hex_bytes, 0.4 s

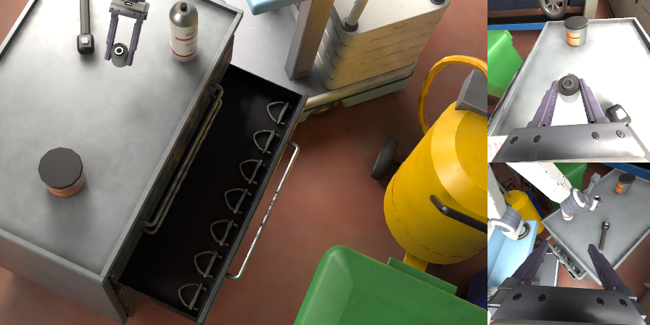R -195 1464 1191, 37 67 -64, -92 17 -35, 80. L -180 1645 835, -21 56 -80, -97 1 25, 40. Camera 1999, 6 94 33, 100 -7 0

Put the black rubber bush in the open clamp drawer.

8008008008008008000008007FF8008008008009E2
